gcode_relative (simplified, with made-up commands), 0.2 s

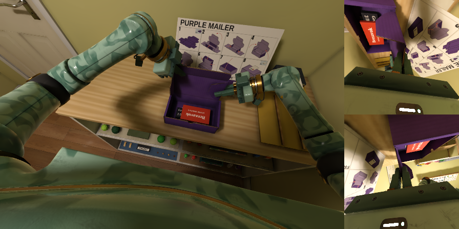R 502 -97 122, -6 87 -50, -100 -7 -1, 6. L 499 56 207, 32 -51 -80, 93 0 37, 3. Base. Camera 124 13 571, 47 10 -88, 21 -98 0

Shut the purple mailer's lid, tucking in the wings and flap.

T1 G91 G1 X0.0 Y0.0 Z0.0 A0.0 B0.0 C0.0 S0.0
T2 G91 G1 X-1.5 Y0.3 Z-0.6 A0.4 B-8.4 C0.0 S0.0
